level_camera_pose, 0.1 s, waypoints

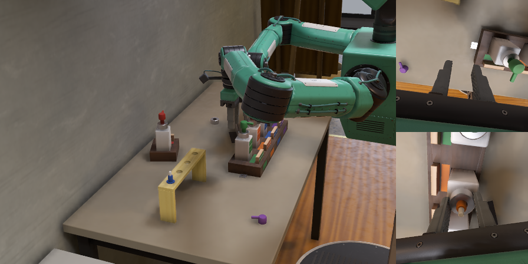R 171 730 1647, 0 100 0, -100 0 8, 36. L 92 652 1452, 0 100 0, 37 0 93, 30. Base. Camera 867, -1 43 91, 100 3 0
R543683662500600500400500508036 L523663613500600500537500593030 B500500500

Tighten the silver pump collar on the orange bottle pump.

R543683661500600500400500507048 B500501500
